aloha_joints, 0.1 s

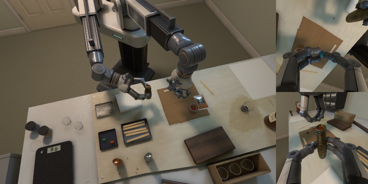R joints -45 83 202 71 -61 3, 418 489 114, -28 90 -34, 96 29 0, 20, tips 0 -19 144, 12 17 146, -12 19 146. L joints 55 100 125 0 -101 17, 355 608 124, -1 -2 -100, -31 -95 2, 4, tips 0 11 129, 12 -10 131, -12 -10 130. Torso joints 613. Camera 734 647 728, -41 -28 -87, -52 85 -3
[0.965, 1.748, 0.125, 0.007, -1.768, 0.288, 0.03, 0.000, 0.011, 0.129, 0.012, -0.010, 0.131, -0.012, -0.010, 0.130, -0.789, 1.449, 0.202, 1.245, -1.067, 0.045, 0.15, 0.000, -0.019, 0.144, 0.012, 0.017, 0.146, -0.012, 0.019, 0.146, 0.613]

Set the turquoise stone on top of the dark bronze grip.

[0.962, 1.799, 0.128, 0.004, -1.820, 0.126, 0.00, 0.000, 0.007, 0.127, 0.012, -0.006, 0.128, -0.012, -0.007, 0.129, -0.812, 1.451, 0.208, 1.244, -1.071, 0.048, 0.04, 0.000, 0.002, 0.135, 0.012, -0.001, 0.138, -0.012, -0.002, 0.138, 0.613]
